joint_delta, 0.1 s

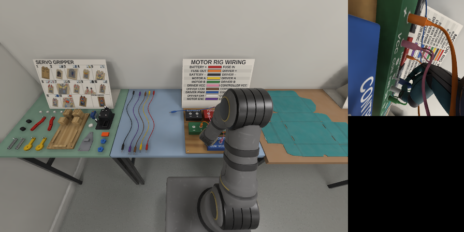R joints -1 30 1 138 -135 61 103, 452 -129 73, 16 -85 -50, 99 15 7, 0, tips 14 32 90, 15 51 92, 5 38 52. Torso joints 557. Base. Head 0 52. Camera 14 159 703, 62 0 -79, 0 -100 0

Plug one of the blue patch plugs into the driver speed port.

R495509505496508505499500t502510495i502490494m500500500 B500500500
